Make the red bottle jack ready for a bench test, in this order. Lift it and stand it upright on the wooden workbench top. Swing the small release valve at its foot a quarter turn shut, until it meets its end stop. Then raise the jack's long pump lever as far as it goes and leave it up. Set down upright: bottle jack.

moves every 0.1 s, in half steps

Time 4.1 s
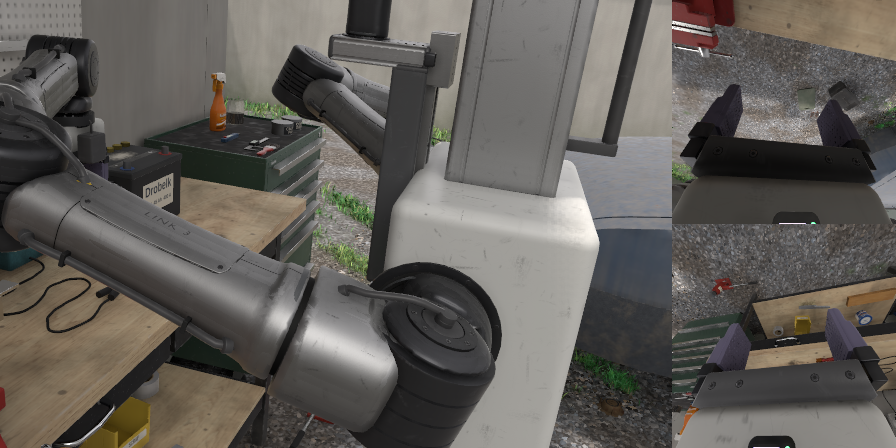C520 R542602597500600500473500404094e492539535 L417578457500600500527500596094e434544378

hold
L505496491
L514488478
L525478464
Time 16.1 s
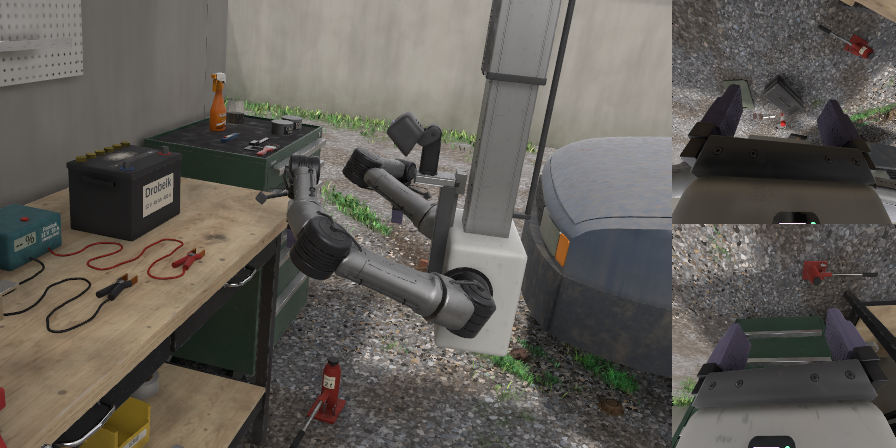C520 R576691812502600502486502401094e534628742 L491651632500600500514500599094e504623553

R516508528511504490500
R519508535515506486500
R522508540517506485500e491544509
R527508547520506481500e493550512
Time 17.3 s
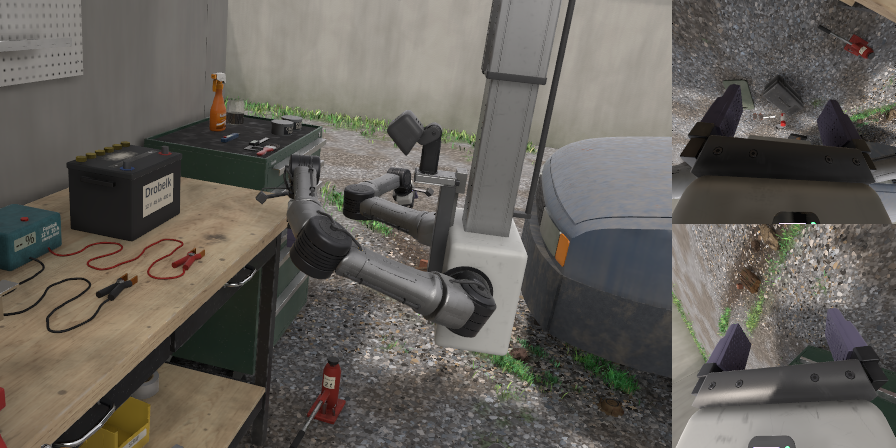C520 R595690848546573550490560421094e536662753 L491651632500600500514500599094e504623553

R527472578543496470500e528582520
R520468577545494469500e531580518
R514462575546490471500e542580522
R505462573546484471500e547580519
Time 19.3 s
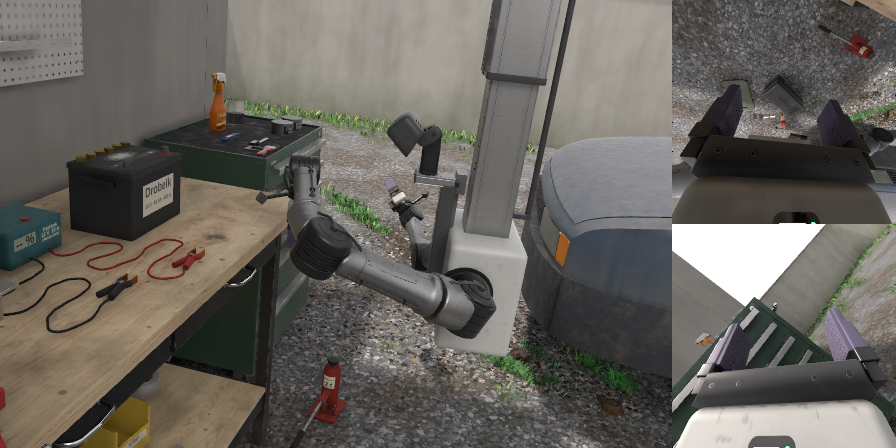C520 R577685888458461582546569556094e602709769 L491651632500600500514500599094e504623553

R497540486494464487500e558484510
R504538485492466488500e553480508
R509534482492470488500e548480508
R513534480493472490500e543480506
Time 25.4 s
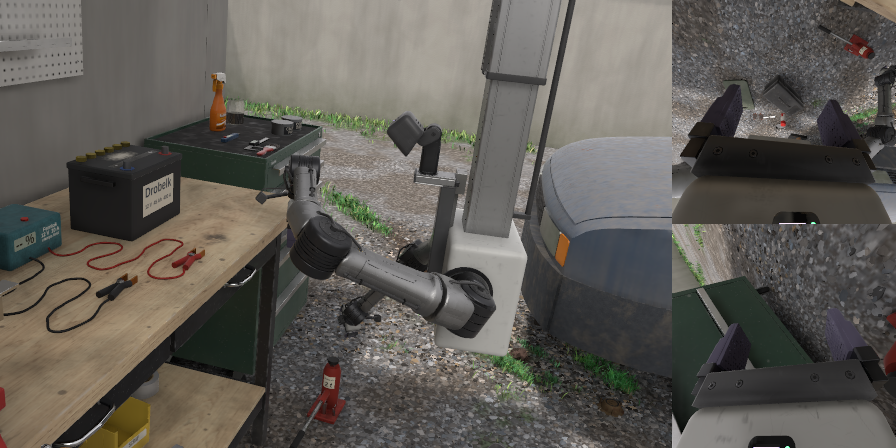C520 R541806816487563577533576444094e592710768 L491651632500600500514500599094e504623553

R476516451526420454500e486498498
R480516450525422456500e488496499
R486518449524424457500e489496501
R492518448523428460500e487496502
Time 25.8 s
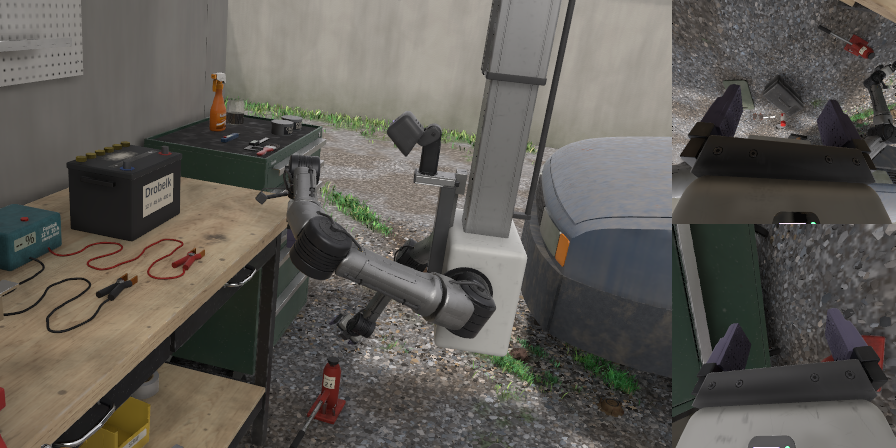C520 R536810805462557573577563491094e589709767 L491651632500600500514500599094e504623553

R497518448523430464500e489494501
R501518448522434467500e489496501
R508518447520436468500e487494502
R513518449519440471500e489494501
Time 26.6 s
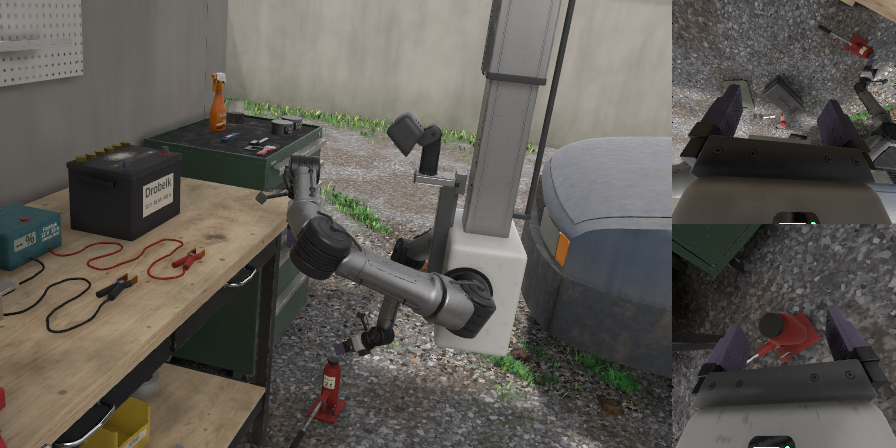C520 R541816785435563542565518574094e585707768 L491651632500600500514500599094e504623553

R523510469513460485500e494496501
R522508472511464486500e494496501
R522508476507470488500e496496502
R520506481506474490500e496496502
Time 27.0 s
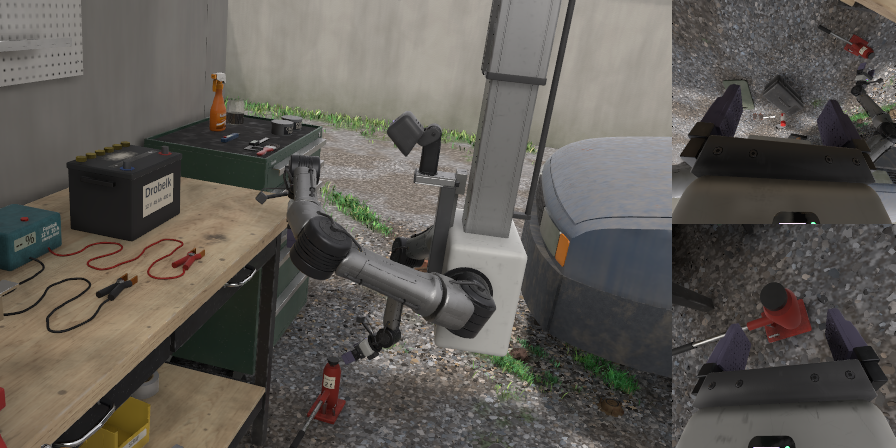C520 R546818779432567529544505590094e584706768 L491651632500600500514500599094e504623553

R517504485505480493500e496498502
R513504489504484494500e496498500
R507502492503488496500
R505502496503494496500
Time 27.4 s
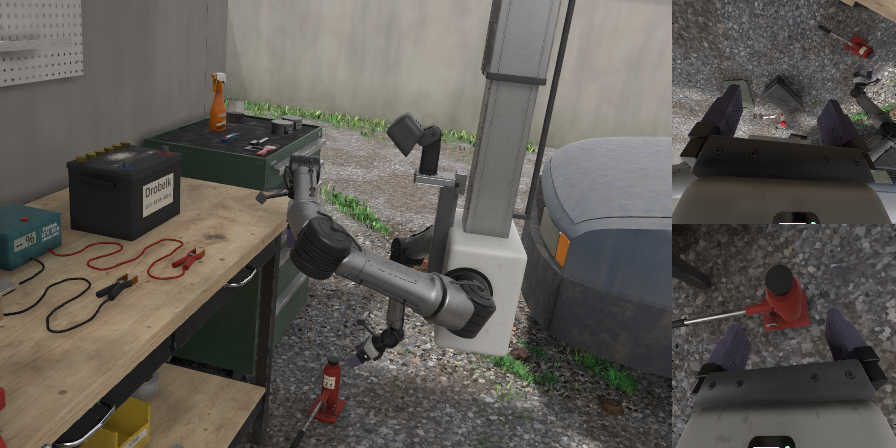C520 R548819776432569523532501595094e583705768 L491651632500600500514500599094e504623553

R503500496502498499500
R500500500
hold
hold
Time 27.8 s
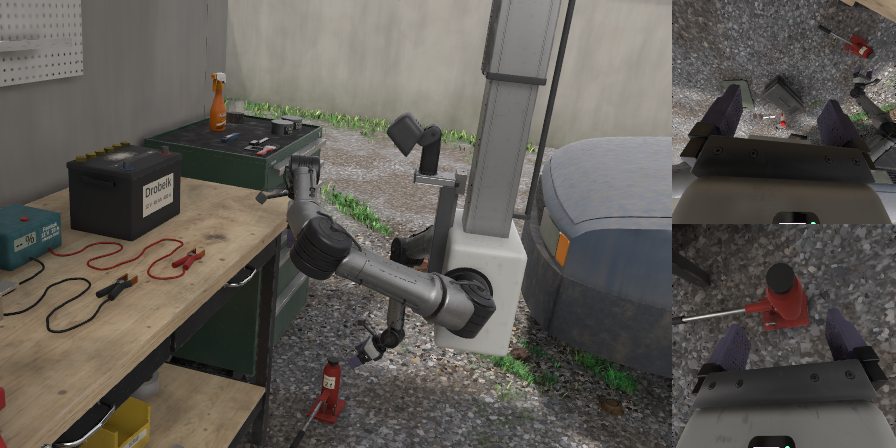C520 R549819776432569523531500595094e583706768 L491651632500600500514500599094e504623553

R485514505
R469528510e500530482
R455544513e504546471
R451552517499502498500e495556458
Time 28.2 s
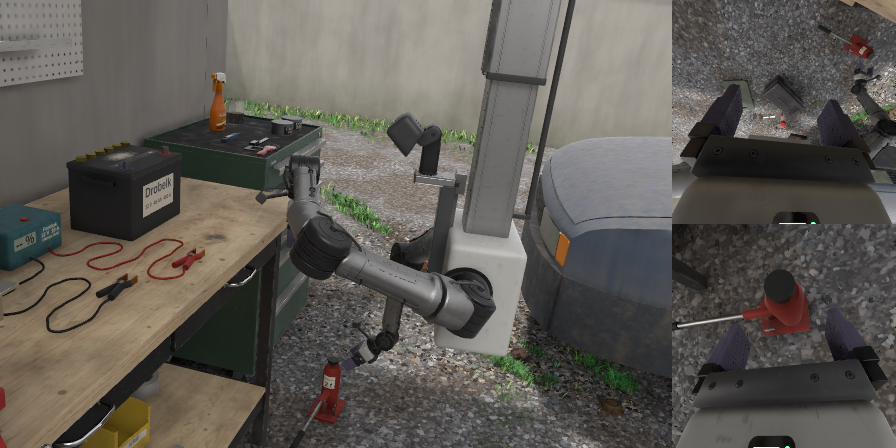C520 R543825778431569523531500595094e583711765 L491651632500600500514500599094e504623553

R452550517e483558451
R459542516
R464536513
R469532513
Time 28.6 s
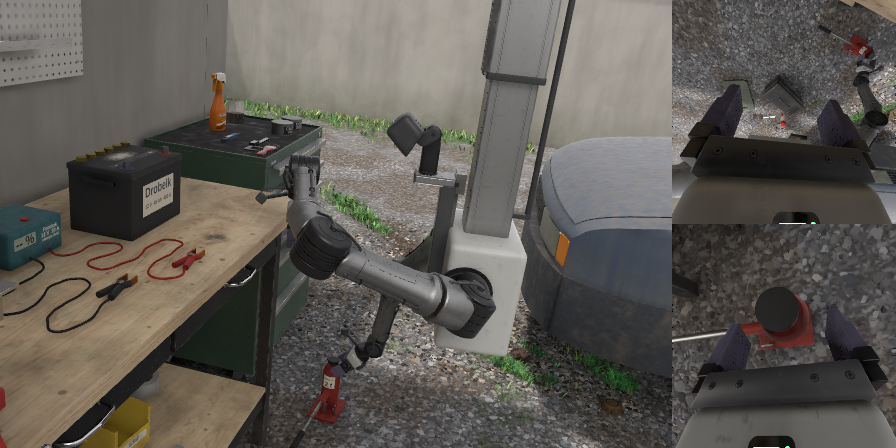C520 R534834781432570523532500595094e580723754 L491651632500600500514500599094e504623553

R472530511
R475526508
R484514503
hold
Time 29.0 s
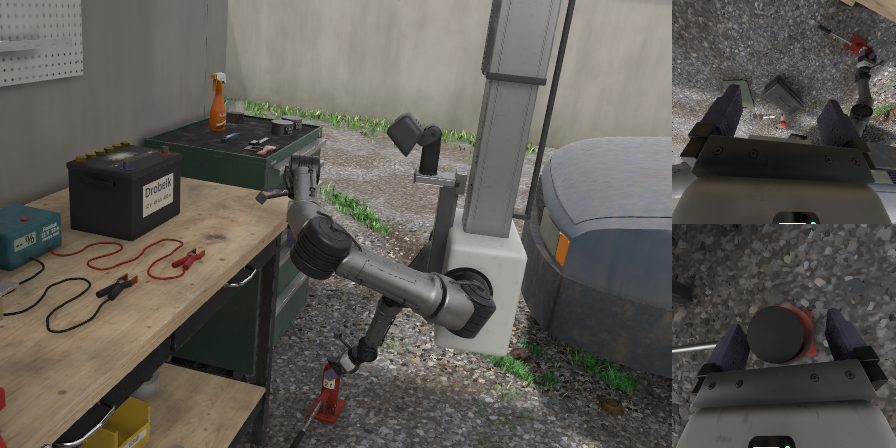C520 R529839783432570523532500595094e578733742 L491651631500600500514500599094e504623553

hold
R500500504500500500460
R501500502500500500460
R501500497500500500460
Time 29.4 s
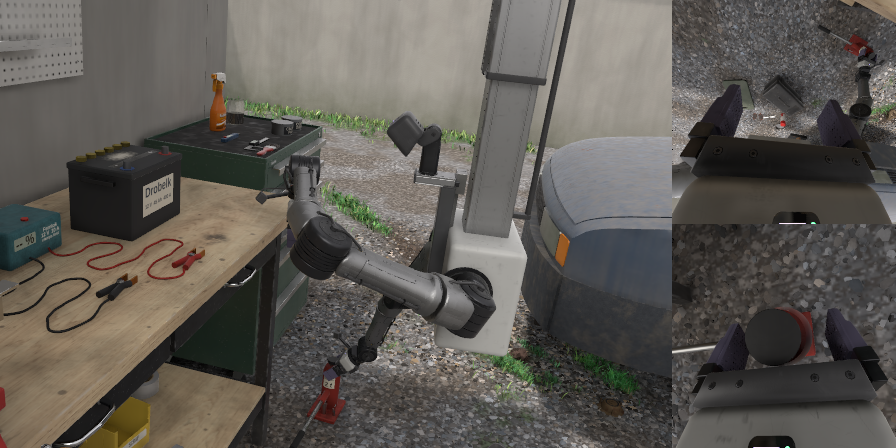C520 R529839783432570523532500595094e578734741 L491651632500600500514500599094e504623553

hold
R498500501500500500460
R499500503500500500460
R500500500500500500460
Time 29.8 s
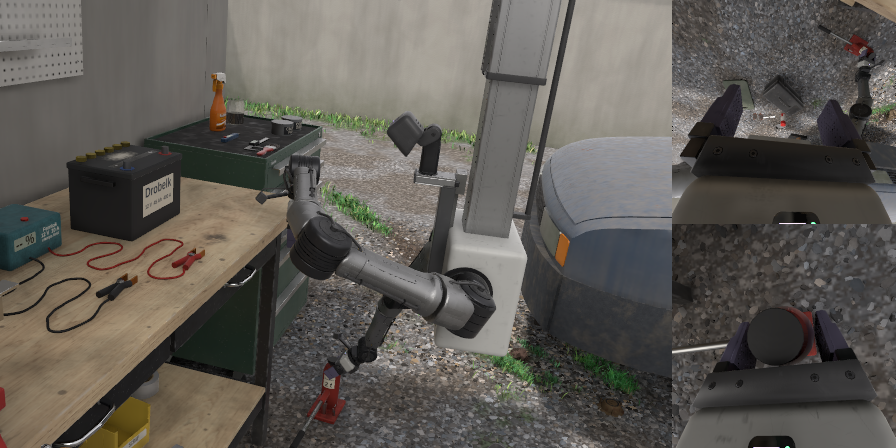C520 R528839783432570523532500595068e578734741 L491651632500600500514500599094e504623553

R502500504500500500460
R502500504500500500490
R504500503500500500490
R503500501500500500490
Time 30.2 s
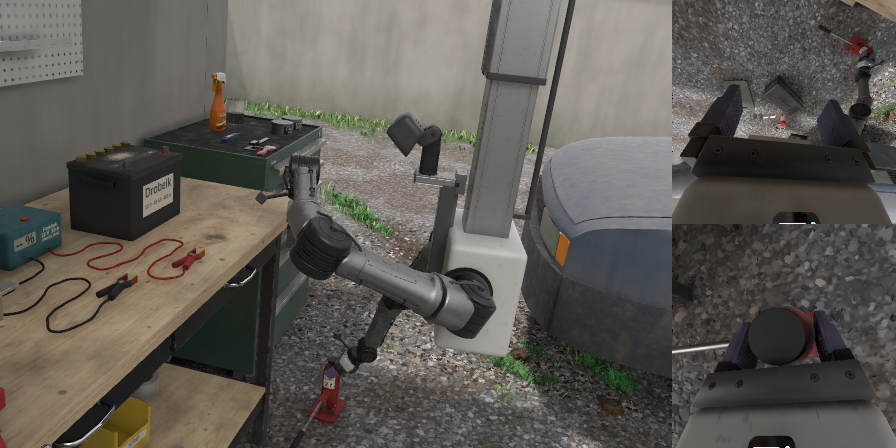C520 R528839783432570523532500595068e578734741 L491651631500600500514500599094e504623553

hold
hold
hold
hold
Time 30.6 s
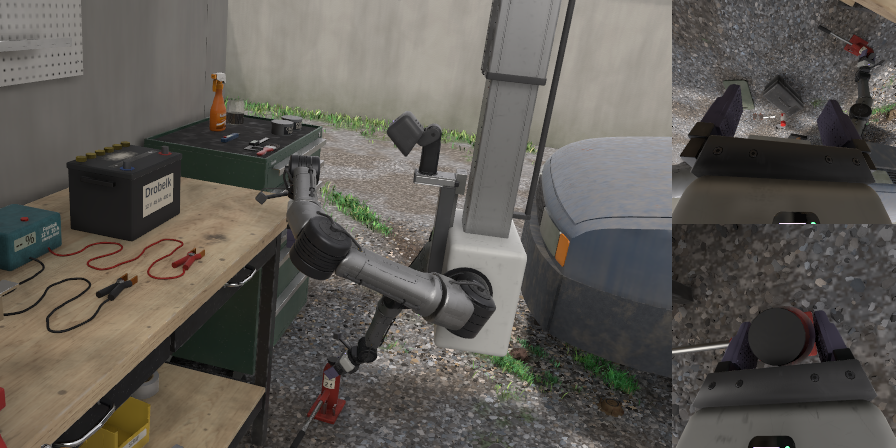C520 R528839783432570523532500595068e578734741 L491651632500600500514500599094e504623553

R504482505 L499498494499502503500
R504460505e509430587 L496496487498506505500
R498426505 L496494482499508507500
R487394511498500505500 L493492481497510508500
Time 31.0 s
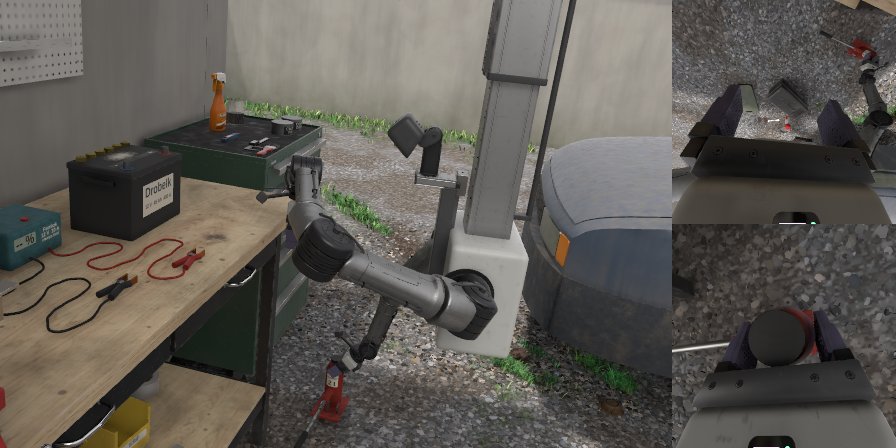C520 R531833780435572523532498595068e580724753 L491650627496600499518502598094e505623551

R480356514 L485488478496512511500
R472348511 L481486474495516513500e516486468
R470356501 L482486467496518515500e524474462
R472370487 L483486460496518515500e525478459
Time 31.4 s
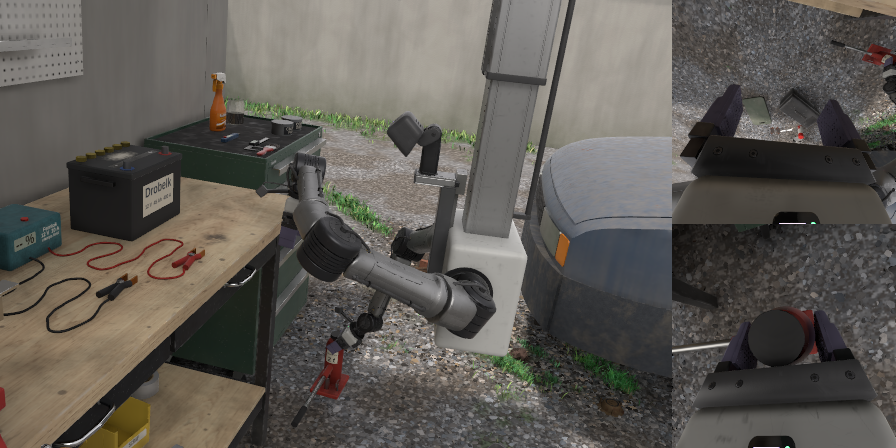C520 R528808780434571524532497595068e585700772 L488648621486599497529507595094e508620545

R471374476 L484486454494518516500e521490461
R467374474 L483486457494518516500e517498463
R464372480 L482484462494518516500
R460368486 L481484465494518516500
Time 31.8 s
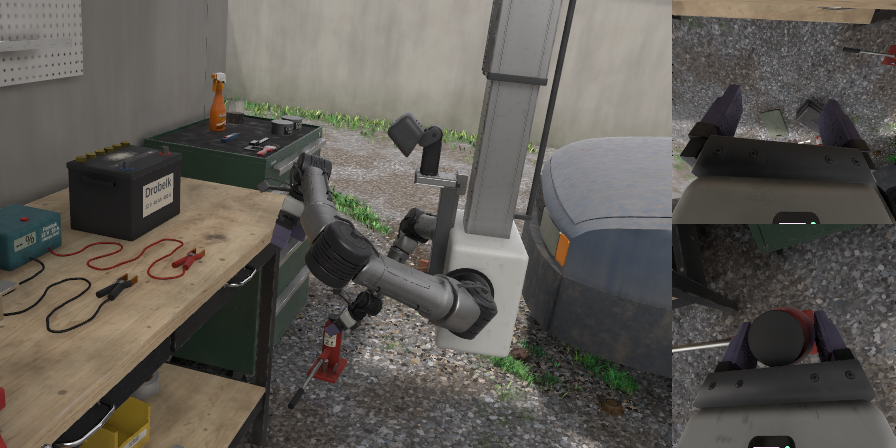C520 R524786773435572524532498595068e591683779 L485644610474596495540515590094e512619536

R462370485 L481484465494518516500
R464370480 L483484461494518516500
R465370475 L483484457493516517500
R467368474495498509500 L482484458493516517500
